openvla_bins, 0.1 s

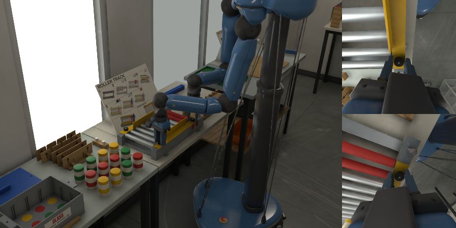R 118 25 2094, -1 88 47, 100 5 -7, 32. L -53 134 1880, -2 88 47, 67 36 -65, 32. Base. Camera 1081, 2 -88 -47

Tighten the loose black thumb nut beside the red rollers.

128 128 128 129 88 107 107 128 128 128 129 89 107 106 128 128 128
